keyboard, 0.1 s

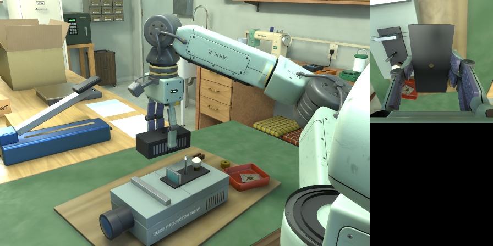R -46 316 730, 0 100 0, -59 -1 81, 58. Base. Camera 471, 1 36 93, 100 -2 0

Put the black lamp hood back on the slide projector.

> d11 r10 s14 q1 x9
